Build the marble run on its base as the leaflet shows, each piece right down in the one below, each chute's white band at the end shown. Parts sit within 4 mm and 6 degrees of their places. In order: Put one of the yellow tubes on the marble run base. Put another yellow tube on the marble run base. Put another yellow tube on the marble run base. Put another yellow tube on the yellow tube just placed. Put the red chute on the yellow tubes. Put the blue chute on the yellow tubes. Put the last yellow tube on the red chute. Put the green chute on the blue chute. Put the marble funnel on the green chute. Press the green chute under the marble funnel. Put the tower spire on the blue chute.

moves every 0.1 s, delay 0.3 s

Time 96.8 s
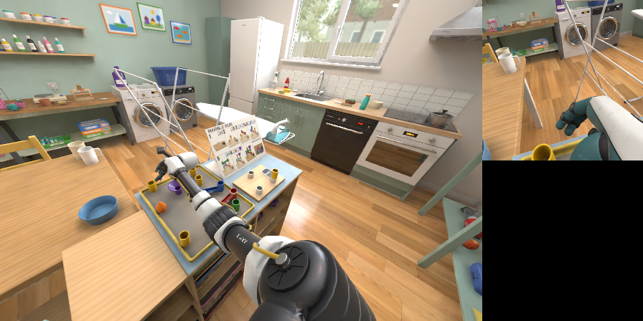C533 R403626401433572480472500596047t515516624i524578625m506578625r490540566l478539559e489606322 E443531

R486518495
R480527493
R480528492
R485524494
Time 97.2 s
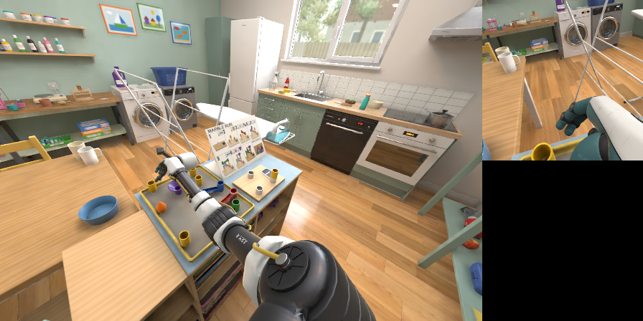C533 R401629401433572480472500596047t515516624i524578625m506578625r490540566l478539559e487606321 E443531

R491517495
R496507497
R499501498
hold
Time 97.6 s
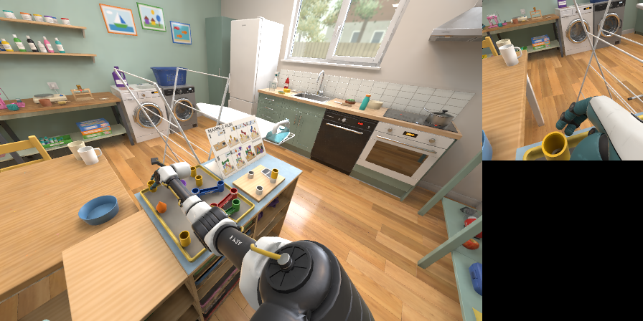C533 R395640399433572480472500596047t515516624i524578625m506578625r490540566l478539559e482605319 E443531

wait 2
Rt500505500i500495500m500495500
hold
Rt500505500i500495500
Rt500504500i500495500m500495500
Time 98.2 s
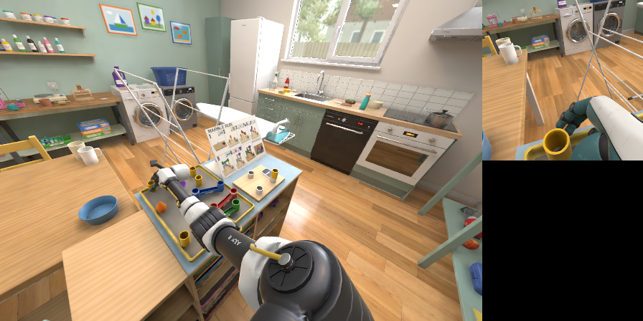C533 R394640399433572480472500596045t515516624i524577625m506577625r490540566l478539559e481604319 E443531

Rt499504500i500495500
Rt499504500i500495500m500496500
Rt499500500i500495500m500495500
Rt500503500i500499500m500499500
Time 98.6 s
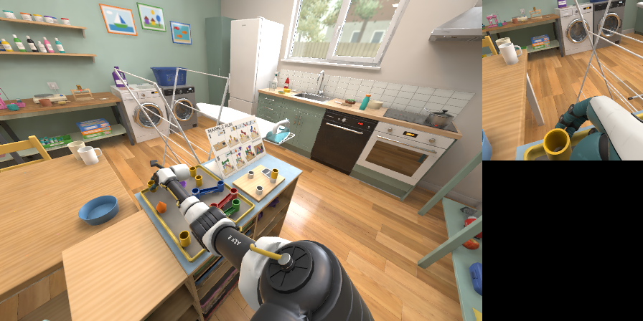C533 R394640399433572480472500596033t515522625i524570625m506570625r490540566l478539559e481604319 E443531

Rt501509498i499497499m500498499r500500498l500501499
Rt502516496i499496498m500496498r500500497l501500497
Rt501515496i499494498m500494498l501501497
Rt501514497i499492498m500492498r500500497
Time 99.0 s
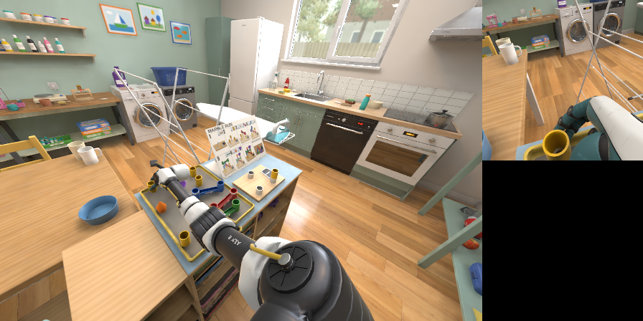C533 R394640399433572480472500596031t515523624i524569625m506569625r490540565l478539558e481604319 E443531

Ri499491498r500500497l501501498
Rl500500498
R500498498r500500497l500500498
R500497498
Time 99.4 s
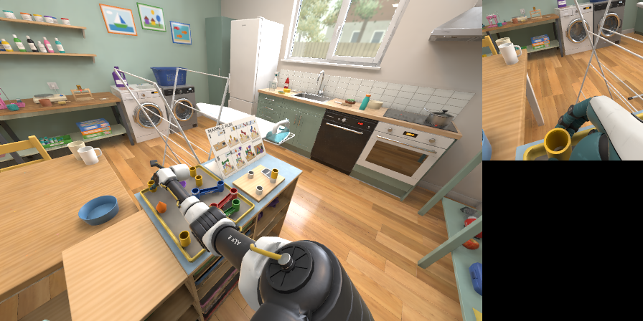C533 R394640399433572480472500596029t515524624i524568625m506569625r490540562l479540556e481604319 E443531

R501490498500501500500i499493499r500501497l500501498
R501482498500504500500
R503477497500510500500
R504477496500516500500r499501498l500501498
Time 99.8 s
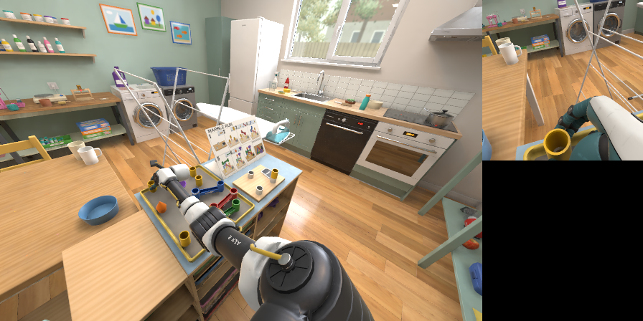C533 R394640399433572480472500596029t515524624i524568625m506569625r490540559l479540553e481605319 E443531

R510476496500520500500
R517473497501524500500
R532470499501527500500
R544470500500530500500
